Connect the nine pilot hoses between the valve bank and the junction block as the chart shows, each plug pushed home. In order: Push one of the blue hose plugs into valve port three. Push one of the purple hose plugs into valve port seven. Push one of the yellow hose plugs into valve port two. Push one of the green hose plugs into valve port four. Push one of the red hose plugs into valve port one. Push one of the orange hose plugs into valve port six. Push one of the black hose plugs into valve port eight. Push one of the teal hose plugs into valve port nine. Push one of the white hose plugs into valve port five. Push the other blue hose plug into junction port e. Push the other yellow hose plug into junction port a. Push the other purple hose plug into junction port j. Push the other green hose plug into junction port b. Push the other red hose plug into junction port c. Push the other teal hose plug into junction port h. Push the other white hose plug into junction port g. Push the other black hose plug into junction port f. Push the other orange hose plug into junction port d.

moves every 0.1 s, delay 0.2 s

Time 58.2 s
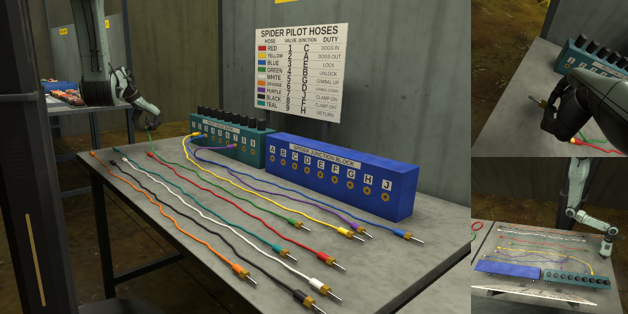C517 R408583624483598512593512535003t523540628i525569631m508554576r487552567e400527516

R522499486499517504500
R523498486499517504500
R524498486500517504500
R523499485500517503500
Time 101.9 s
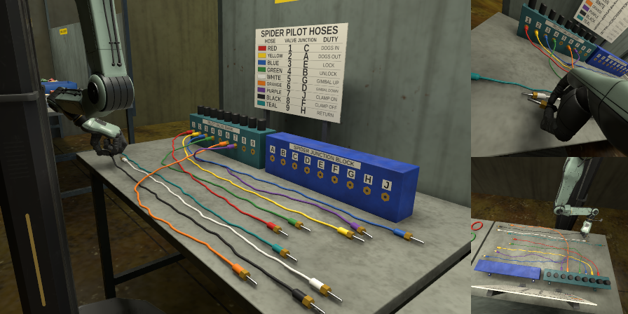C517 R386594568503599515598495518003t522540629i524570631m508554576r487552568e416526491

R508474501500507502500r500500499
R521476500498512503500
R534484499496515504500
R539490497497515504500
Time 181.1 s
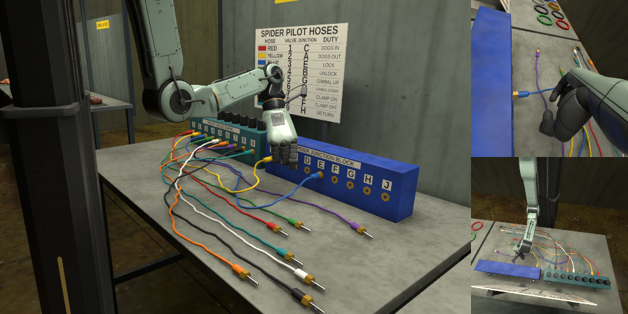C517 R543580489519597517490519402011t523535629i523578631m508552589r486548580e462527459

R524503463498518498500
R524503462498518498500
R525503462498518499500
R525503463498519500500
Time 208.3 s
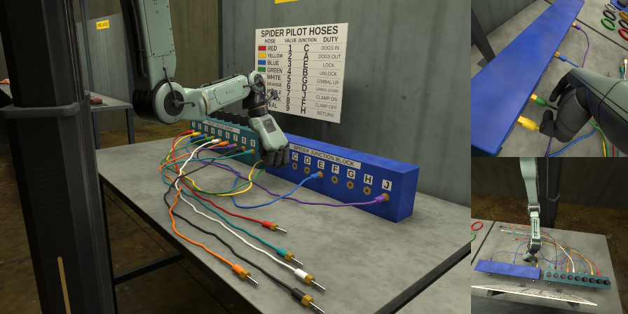C517 R528583521495592538554535423011t522535628i523577631m508552590r486549580e454527455

R493490457498511506500
R494498450498512507500
R495503448498512507500
R495505447498512506500
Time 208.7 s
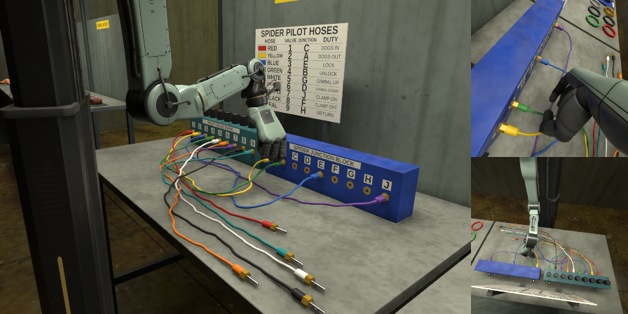C517 R524578507493593537541536416011t522535628i523577631m508552590r486549580e450528450

R495505447498512506500
R496505447498512507500
R496506447499512507500
R496506449500512506500
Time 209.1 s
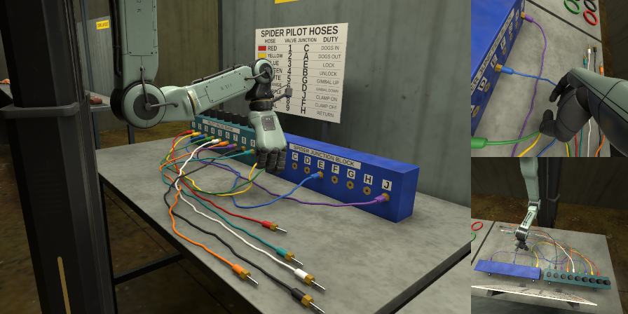C517 R522580484491592537522538410011t522535628i523577631m508552590r486549580e442527446

R495505451500512506500
R495506452500512506500
R495507453500512505500
R495512461498513505500
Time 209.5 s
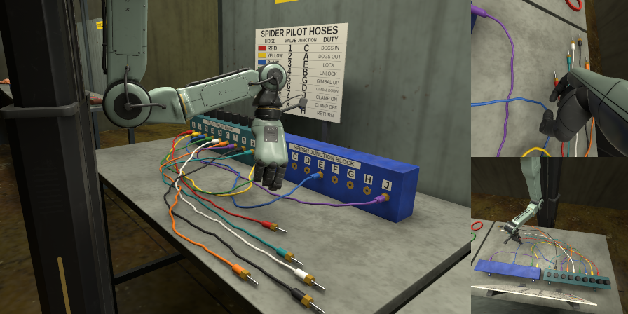C517 R520582462489591541501541409011t522535628i523577631m508552590r486549580e438527448

R496519474495515504500
R497521487494514503500
R498517496494511502500
R499510499495507501500
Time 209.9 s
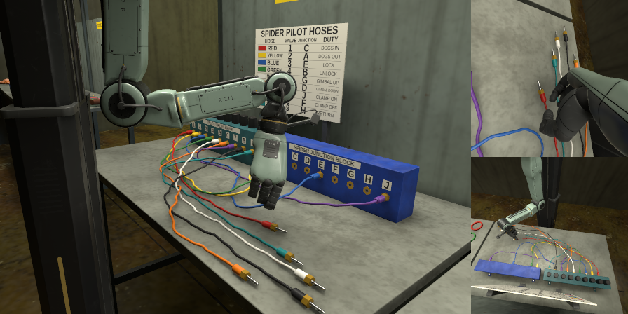C517 R518588448491591541480539410011t522535628i523577631m508552590r486549580e439527450

R500504500
R500501500
hold
hold
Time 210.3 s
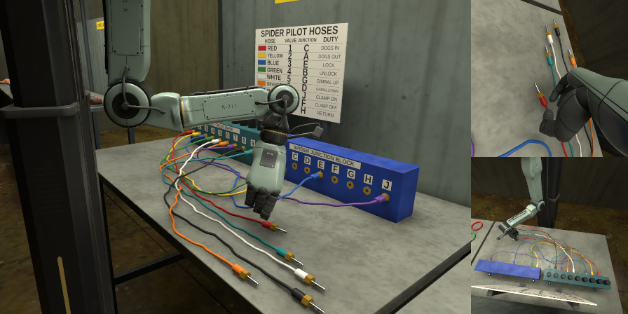C517 R517592447493593537472534410011t522535628i523577631m508552590r486549580e440527450

R500501500498502500500
R500501499495507499500
R500501498492510498500
R499502498491512497500
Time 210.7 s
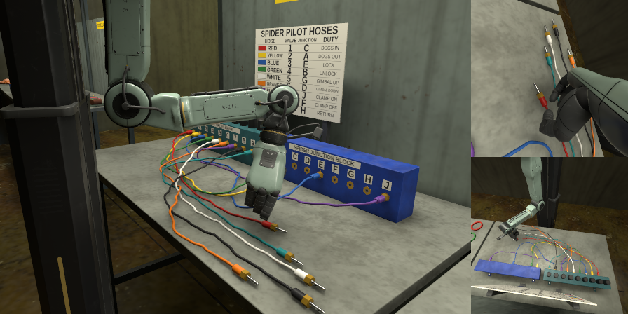C517 R517592447495594534468531411011t522535628i523577631m508552590r486549580e440527449

R499502498491512496500
R499502497490512496500
R499502498490512495500
R499503499490512495500
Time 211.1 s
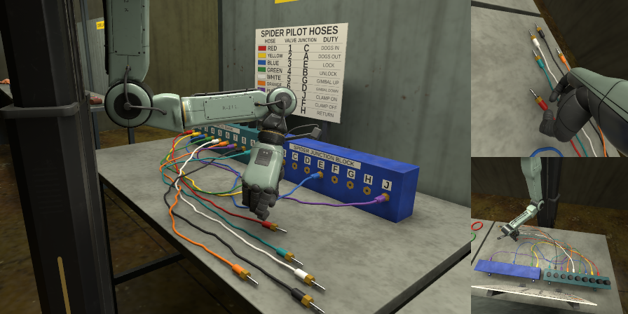C517 R517593445507598517451519415011t522535628i523577631m508552590r486549580e440527449

R499503498490511494500
R500503498490511494500
R500509499492509496500
R501517500495506500500
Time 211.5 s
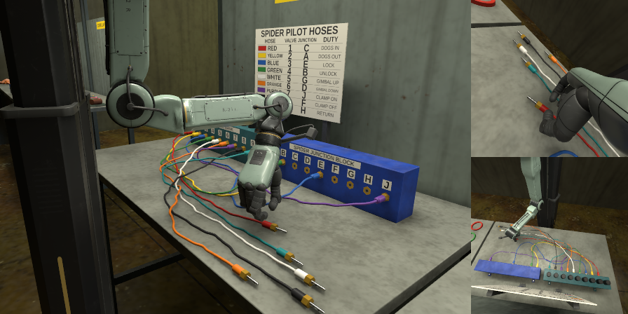C517 R518595443517599500438511422011t522535628i523577631m508552590r486549580e441527448

R501520500497504502500
R501517500498502502500t500499500
R500510500499501502500t500503500i500496500
R500503500t500504500i501495500
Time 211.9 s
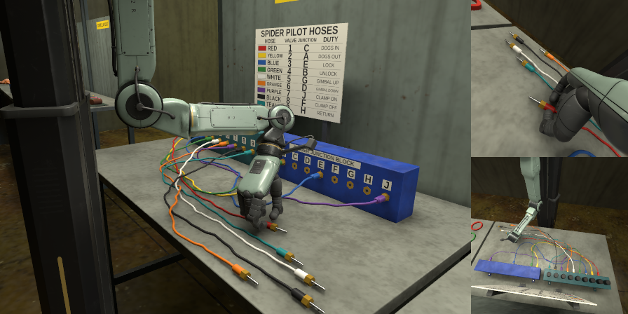C517 R518602443515599495434506425011t522535628i523577631m508552590r486549580e445527449

Ri501495500
R500500500501500500500t500503500i501495500
Rt500498500i500499500
Rt500501498i500497497m500500498r500500498
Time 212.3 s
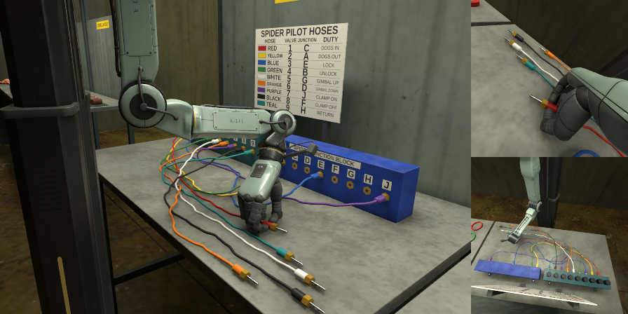C517 R518603443514599495434505425005t522538629i524572631m508552590r486549580e446528449

Rt501506497i501494496m500499496r500500496
Rt501508496i501493496
Rm500500496r500500496
Rt501508497i501492497m500500496r500500497
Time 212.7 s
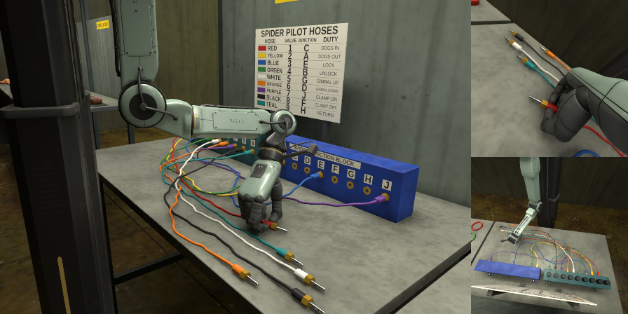C517 R518603443514599495434506425003t522539627i524570629m508552586r487549576e446528449

Rm500500496r500500497
R500499500t501508497m500500496r500501497
R500498500t501509497m500500496r500501497
R499495500
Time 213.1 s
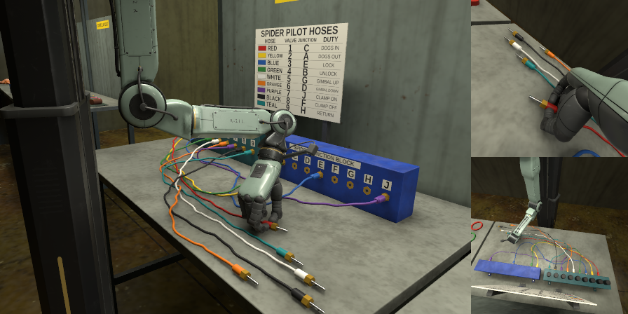C517 R518603443514599495434506425002t522539628i524570630m508552581r486549572e446528449

R499491500i501491497m500501497r500501497
R500485500500499498500
R500478499501498496500
R499482499502498496500t501510496i502491495m500501498r500501499
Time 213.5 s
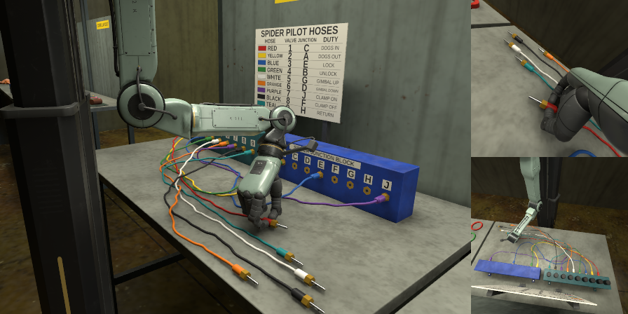C517 R518597443516599495435507425002t522540628i524569631m508553577r486550568e445527449

R499492500
R500499500500499500500
hold
hold
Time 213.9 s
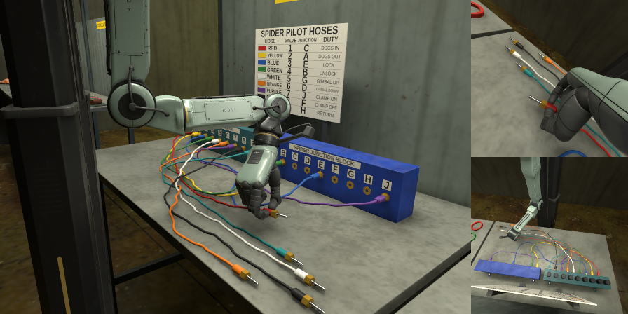C517 R518594443519598497436510424002t522540628i525569631m508554575r486551568e441527448

R500497500503497502500
R501495499506493503500
R501493497509490504500
R502491497510488505500
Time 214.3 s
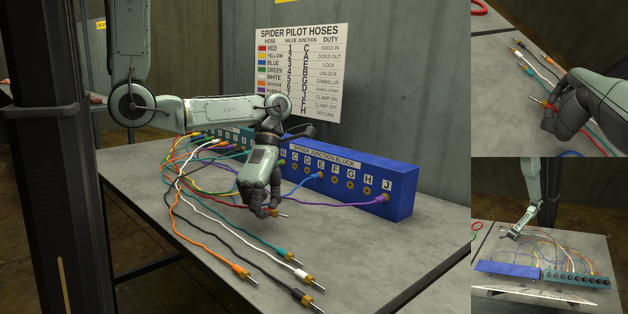C517 R518593443516599503440512421002t522540628i525569631m508554575r486551568e441527448

R502490498510486505500
R502490498510485504500
R502490498510485504500
R502490499509485503500
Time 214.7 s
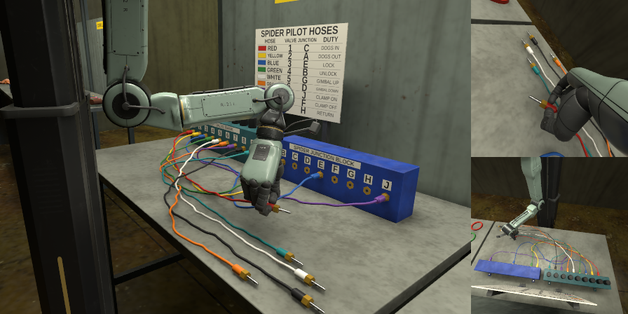C517 R518588443505597523458523412002t522540628i525569631m508554575r486551568e439527449

R503491506508484502500
R504492515506483501500
R505493530503483500500
R504494543501483498500
